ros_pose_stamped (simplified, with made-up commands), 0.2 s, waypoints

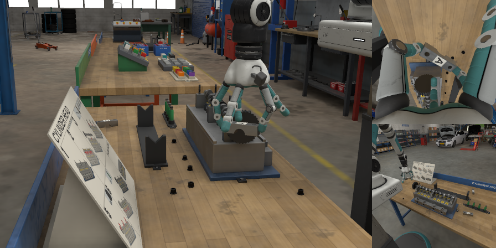R 487 225 201, 0 1 -100, 57 -82 0, 88, tips 0 -47 147, 113 -36 129, 31 42 148, -34 47 147, -112 -36 130. Base. Camera 789 1182 466, -16 -95 -26, -99 16 1
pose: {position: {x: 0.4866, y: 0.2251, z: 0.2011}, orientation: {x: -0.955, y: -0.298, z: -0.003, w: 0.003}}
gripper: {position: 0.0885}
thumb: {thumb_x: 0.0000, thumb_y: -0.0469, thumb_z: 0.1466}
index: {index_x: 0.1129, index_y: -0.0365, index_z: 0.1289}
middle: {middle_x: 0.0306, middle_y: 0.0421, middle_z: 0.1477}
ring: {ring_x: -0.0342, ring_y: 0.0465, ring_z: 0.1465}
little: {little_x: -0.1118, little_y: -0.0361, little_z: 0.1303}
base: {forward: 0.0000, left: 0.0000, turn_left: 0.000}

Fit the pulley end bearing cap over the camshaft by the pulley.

pose: {position: {x: 0.4769, y: 0.1746, z: 0.2181}, orientation: {x: -0.920, y: -0.392, z: 0.001, w: 0.000}}
gripper: {position: 0.0735}
thumb: {thumb_x: 0.0000, thumb_y: -0.0305, thumb_z: 0.1423}
index: {index_x: 0.1130, index_y: -0.0364, index_z: 0.1288}
middle: {middle_x: 0.0227, middle_y: 0.0220, middle_z: 0.1433}
ring: {ring_x: -0.0344, ring_y: 0.0468, ring_z: 0.1466}
little: {little_x: -0.1132, little_y: -0.0364, little_z: 0.1286}
